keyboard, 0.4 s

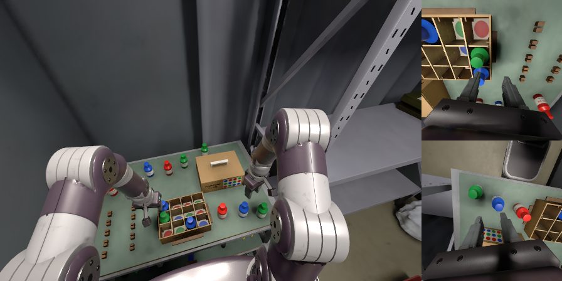R 174 678 400, 0 100 0, -81 0 -58, 38. L -245 733 360, -2 98 20, -100 0 -9, 48. Base. Camera 879, 0 69 73, 100 0 0

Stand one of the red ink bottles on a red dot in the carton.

L> a85 r3 w44 i1 q10
